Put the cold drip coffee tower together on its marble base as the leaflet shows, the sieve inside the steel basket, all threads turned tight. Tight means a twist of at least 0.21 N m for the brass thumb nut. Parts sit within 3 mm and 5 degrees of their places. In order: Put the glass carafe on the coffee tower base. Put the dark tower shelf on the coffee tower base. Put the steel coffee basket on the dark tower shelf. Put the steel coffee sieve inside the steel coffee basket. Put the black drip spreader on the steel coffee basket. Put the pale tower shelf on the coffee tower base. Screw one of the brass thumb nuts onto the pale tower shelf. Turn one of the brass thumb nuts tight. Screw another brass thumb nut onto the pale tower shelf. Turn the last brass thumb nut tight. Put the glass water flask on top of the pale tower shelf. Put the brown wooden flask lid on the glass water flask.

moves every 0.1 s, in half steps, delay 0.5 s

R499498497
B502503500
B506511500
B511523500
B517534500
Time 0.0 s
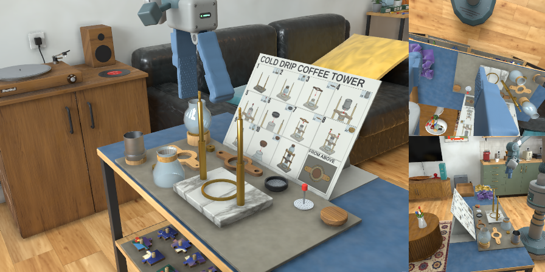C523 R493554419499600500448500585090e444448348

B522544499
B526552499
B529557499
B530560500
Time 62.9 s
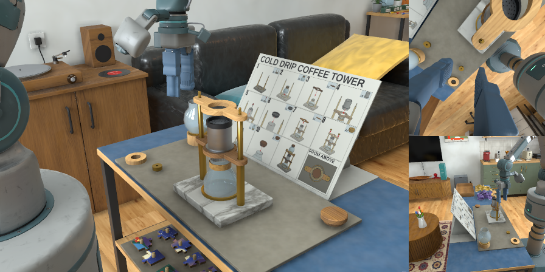C523 R477577491495600492454490412045e443454429

R469602518
R477598510507500499500
R485590505505502498500
R491574501
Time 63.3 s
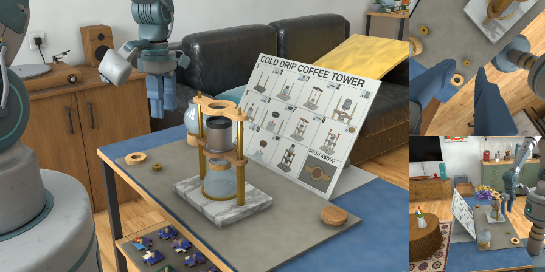C523 R466594500497600494453494412041e442460441

R496554498503500499500
R498532499
hold
hold
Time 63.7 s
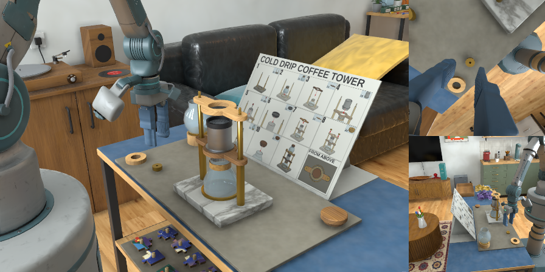C523 R460615504499600498452498412041e442470454

hold
hold
R501516498
R502532501
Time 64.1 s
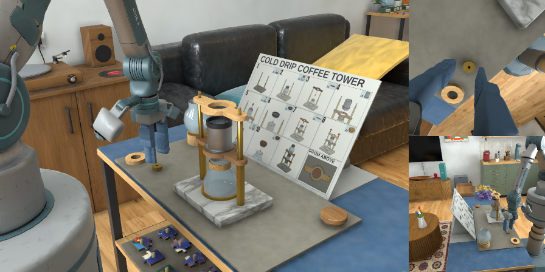C523 R459626505500600499452499412041e444478461

R502538501
R501530503
R500518500
R502508501
hold
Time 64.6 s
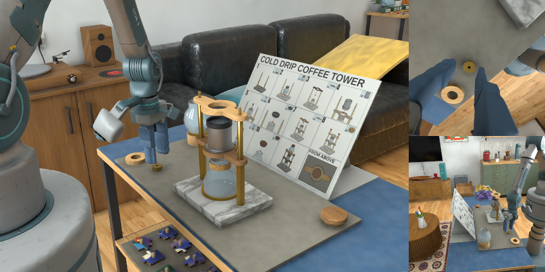C523 R459626505500600499452499412041e444479461

hold
hold
R499498497502500501479
hold
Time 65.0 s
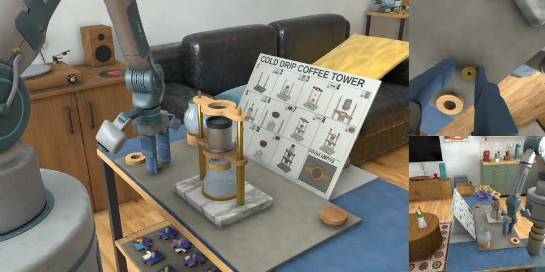C523 R460634505500600499452499412041e446484465

hold
hold
hold
hold
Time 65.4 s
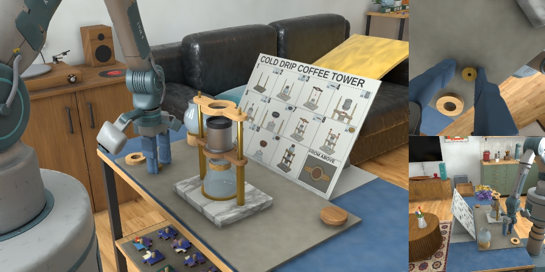C523 R460634506500600499452499412041e446484465

R499498497500500500493
hold
hold
R499484497
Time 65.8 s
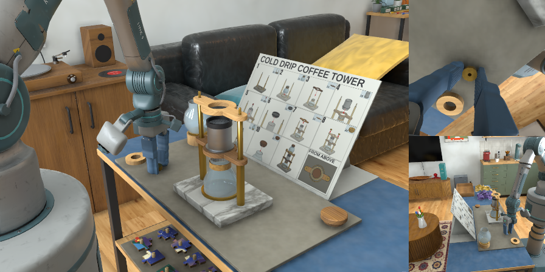C523 R460634506499600500452500412026e446484465

R498468495
R497448486
R496434472
R498418458
R500408446
R509404437
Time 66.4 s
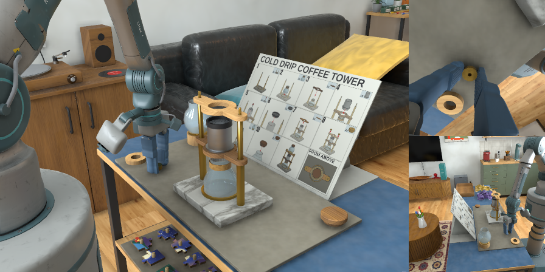C523 R460631505499600500452500412026e446482464

R515402433
R524404430
R531406430
R541410431498490499500
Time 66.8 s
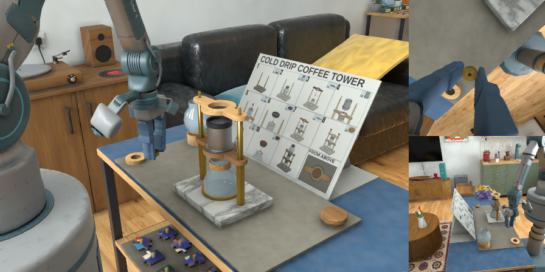C523 R460616498499600501452500412026e443469452

R550414430498476499500
R560420432498458499500
R569426433498442499500
R577432434497434497500
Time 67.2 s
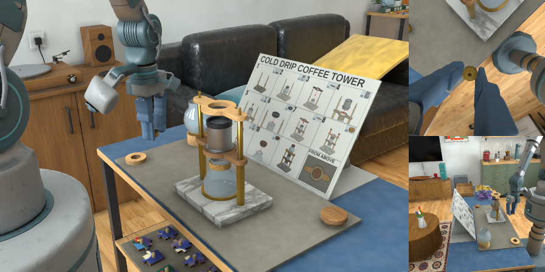C523 R464597485499600501452500412026e440456433

R585438435497432497500
R592446440499432497500
R598456445498436499500
R600468450498456499500
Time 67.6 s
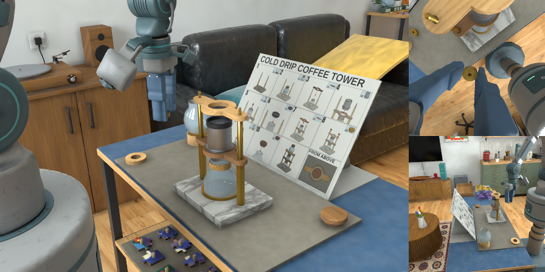C523 R476581471498600501477501403026e438448416

R598478456499478497500
R587488462
R572498471
R553508483
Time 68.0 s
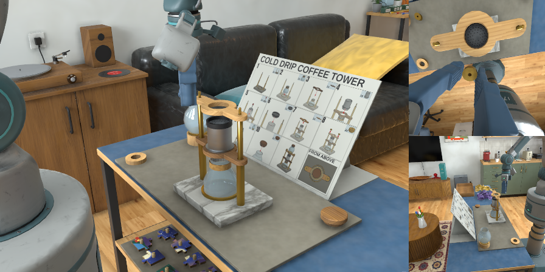C523 R494570460498600501524501403026e440447408

R534512490
R515508495
R503502497
hold
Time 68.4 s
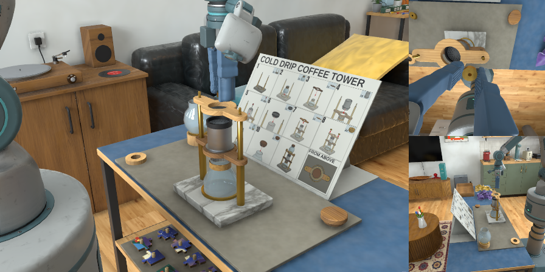C523 R512567453498600501534502406026e448449408

hold
R498502499
R498506499
R498508499
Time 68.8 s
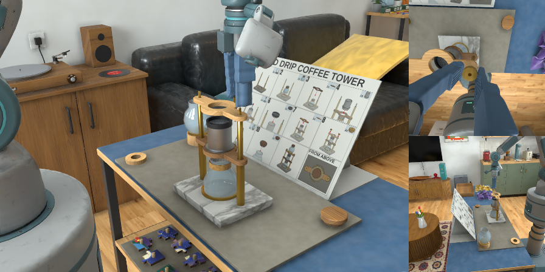C523 R516569451499600501534501406026e451450409

R498508499
R498506499
R498504499
R498506499
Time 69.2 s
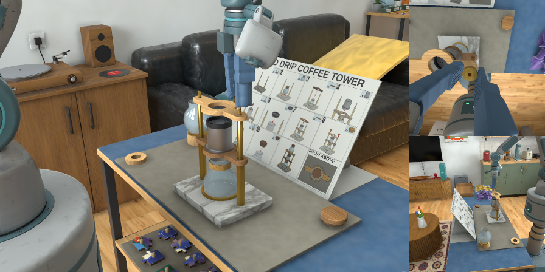C523 R516570451499600501533501406026e451450409

R498508499
R498508499
R498506499
R499506497
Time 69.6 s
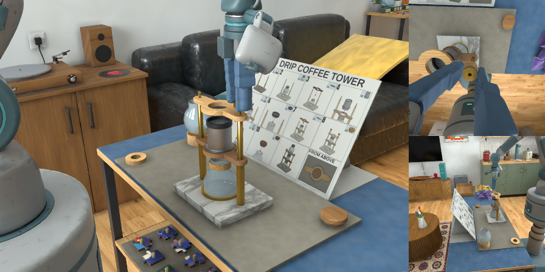C523 R516572452499600501533501406026e452451410

R498504499500508500500
R494500498500548500500
R488500497500594500500
R485500500500622500500
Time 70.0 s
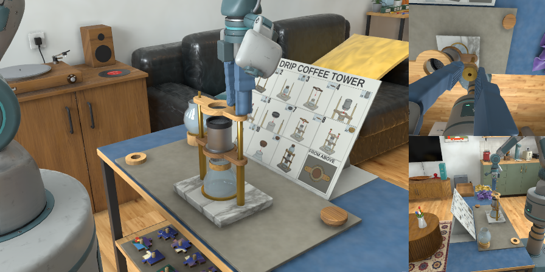C523 R516574452499600501533501406026e453451410

R486500503500626500500
R486500507502626501500
R487500510502626501500
R491500511502626501500
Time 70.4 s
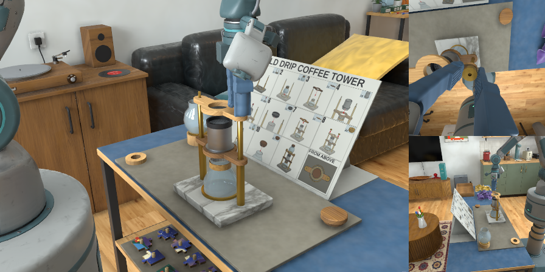C523 R516574451499600500513500401026e453451410

R493500512502626501500
R497500514502626501500
R498500514502626501500
R503500514503626499500
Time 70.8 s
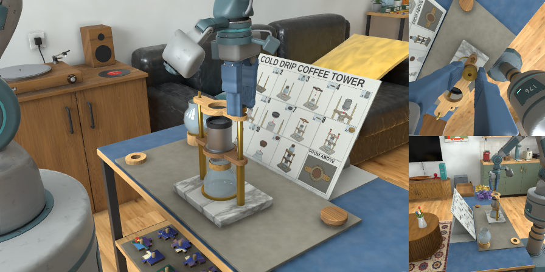C523 R513574453500600500423500436026e451450411

R505500513503626499500
R509500510503626499500
R511500509503626499500
R513500505501626498500
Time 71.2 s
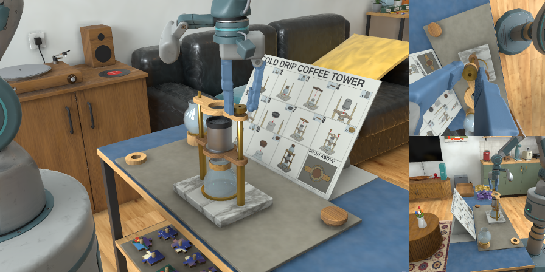C523 R512574455499600499400499509026e452451412

R514500503501626498500
R513500499501626498500
R512500496501626498500
R512500492501626498500
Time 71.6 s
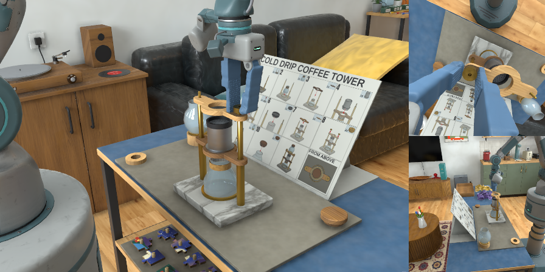C523 R514574458498600500454500589026e454452413

R511500489499626497500
R507500488498626499500
R505500487498626499500
R502500486498626499500
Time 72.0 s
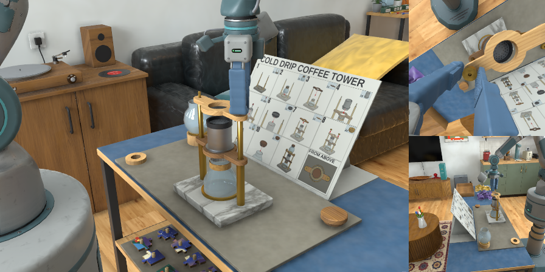C523 R517574458498600500540500592026e455453414

R500500485500626500500
R495500485500626500500
R493500486498618499510
R495500491497576501508
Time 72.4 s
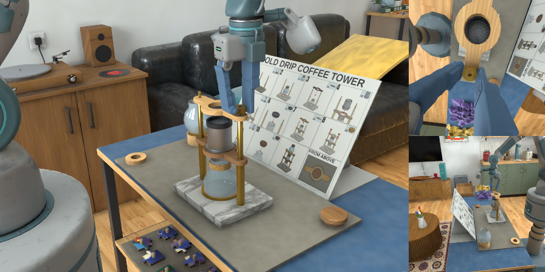C523 R518574456499600501596501527026e456453413

R497500497499532502500
hold
hold
R499496497
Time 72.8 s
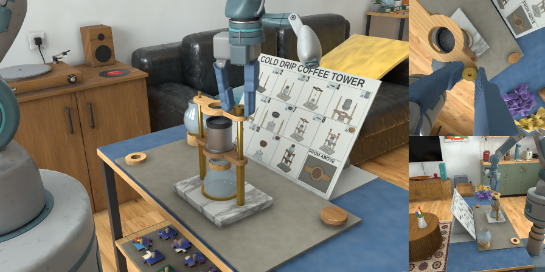C523 R518574453500600501583501444027e455452411

R500496496
hold
hold
hold
R502496505499450497500
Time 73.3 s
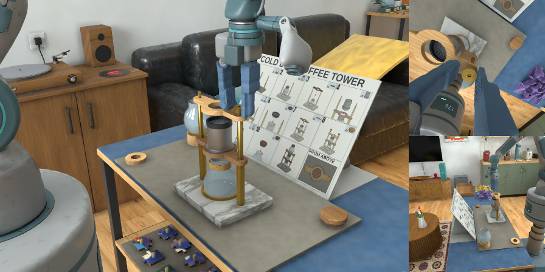C523 R518575453499600500574501433035e455452411

R504496510499400497500
R504496517499376497500
R502496516501374498500
R496496516501374498500
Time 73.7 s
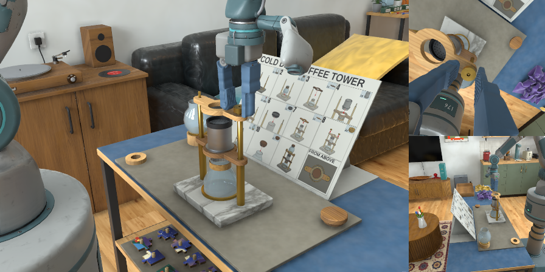C523 R518575452499600500574501433035e455452411

R492498514501376498500
R488498513501376498500
R487498510503374499500
R486498507503374499500
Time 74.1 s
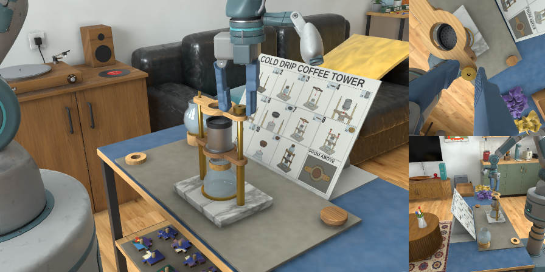C523 R519574454500600500598500482035e455452412

R482498506503376499500
R482496501502376501500
R481496499504376502500
R483496493504376502500
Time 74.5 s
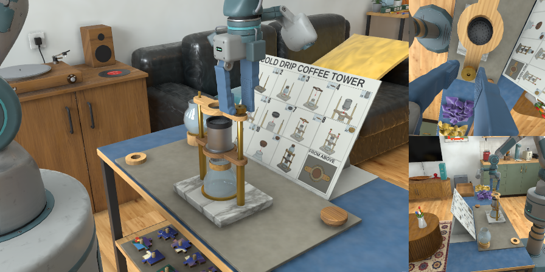C523 R518574457501600501576499565035e455452413

R485498489502374501500
R486498486501374503500
R488498487500376504500
R492498484499376502500
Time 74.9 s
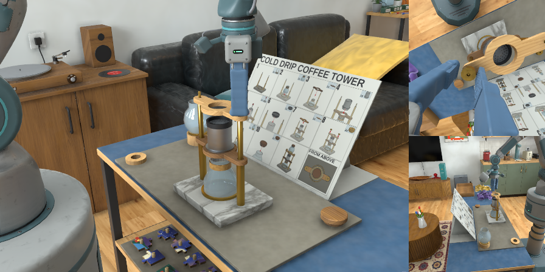C523 R515574459499600503486497599035e453452412

R496498483499374502500
R499496482499374502500
R503496482499376502500
R507498483497376501500
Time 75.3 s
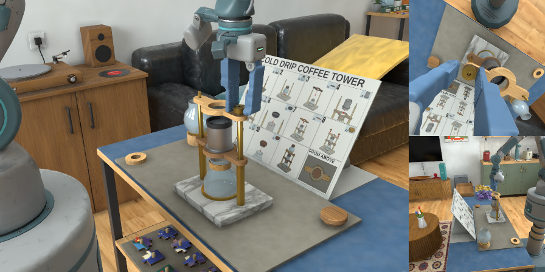C523 R512574457495600503414494551035e453451412

R509498484497376501500
R513498490497376501500
R515496491497376501500
R514496497496374498500
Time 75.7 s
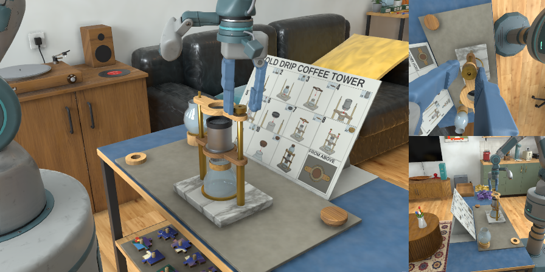C523 R512574454494600499407493465035e453451412

R512498503497382497485
R507498503499424497500
hold
R500498500500496500500
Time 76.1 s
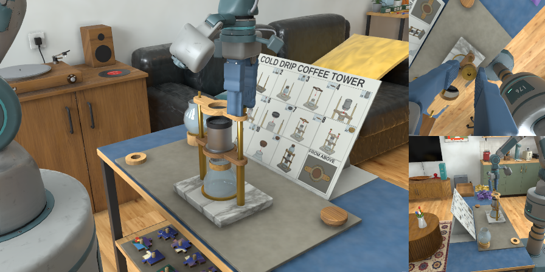C523 R514574451496600494458493410035e454452412

R500498500500510500500
R494498500500552500500
R487498499501596498500
R485498500501622498500
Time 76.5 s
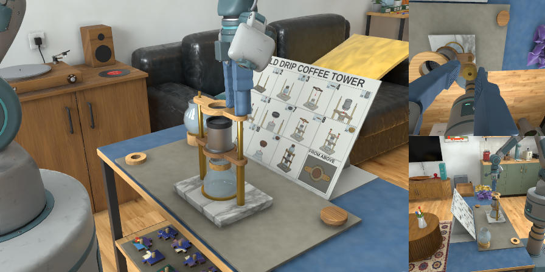C523 R516574451502600492533492406027e453452413

R485498505500628500500
R486498507502628501500
R487498510502626501500
R491498511502628501500
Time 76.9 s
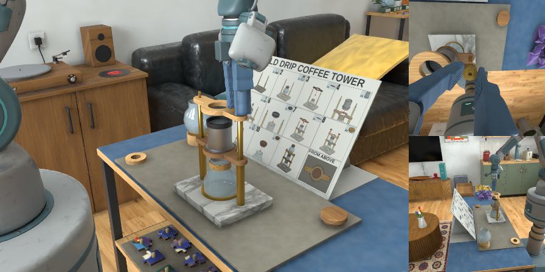C523 R515574451500600491513491401026e454452413

R493498512502628501500
R497498514502626501500
R499498513502626501500
R503498514503626499500
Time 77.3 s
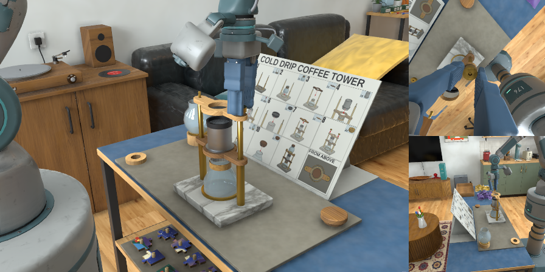C523 R513574452495600493440491420026e454452413

R505498513503624499500
R509498510501624498500
R510498508501624498500
R511498505501626498500
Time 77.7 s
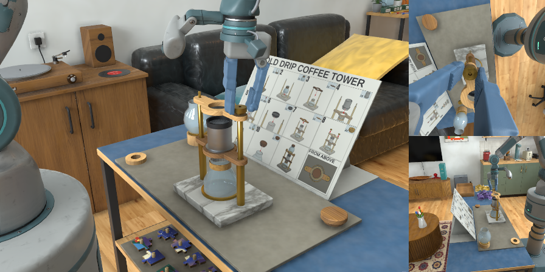C523 R512574455490600500401490508026e455452412

R512498503501626498500
R513498499501624498500
R512498496501624498500
R511498494501626498500
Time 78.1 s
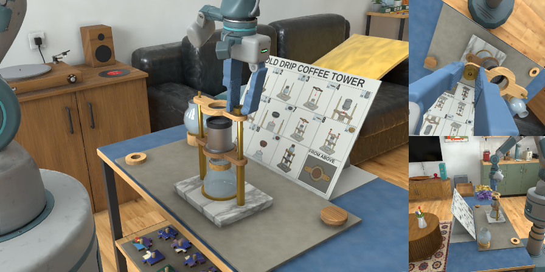C523 R513574458494600507444491582026e454452411

R508498490500626500500
R507498488500624500500
R503498486500624500500
R502498486498626499500
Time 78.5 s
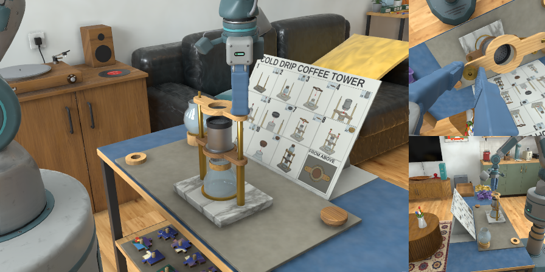C523 R516574458500600509518491598026e453451411

R497498486498626499500
R495498487498624499500
R492498488500616500510
R494498493500576500509
